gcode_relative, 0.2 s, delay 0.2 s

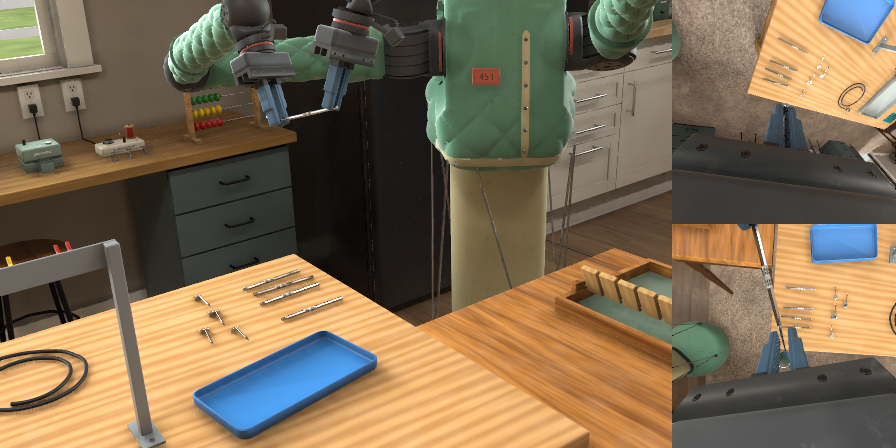R 693 -437 1098, 34 30 -89, 84 -53 14, 13. L 752 -326 1138, 14 -29 -95, 79 -55 29, 5. Camera 2005 -106 1402, -92 -17 -36, -15 99 -6

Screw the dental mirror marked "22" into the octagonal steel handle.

T1 G91 G1 X-1.2 Y0.0 Z-0.3 A-6.9 B-13.3 C-3.0 S12.8
T2 G91 G1 X2.1 Y-0.8 Z-0.1 A5.0 B8.8 C2.8 S0.0
